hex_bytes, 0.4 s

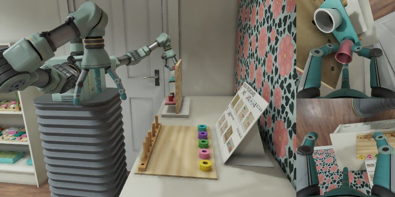R -165 179 722, 0 100 0, 72 0 69, 142, tips 0 -82 147, 71 41 147, -71 41 147. L 191 257 1786, 28 96 -6, -94 29 19, 36, tips 0 25 145, 23 -13 146, -23 -14 146. Base. Camera 530, -1 26 96, 100 5 0

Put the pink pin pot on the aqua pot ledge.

80080080080080080000080080080080080080080080080081D8378867E17F8801D9E800800800800800800800800800800800800
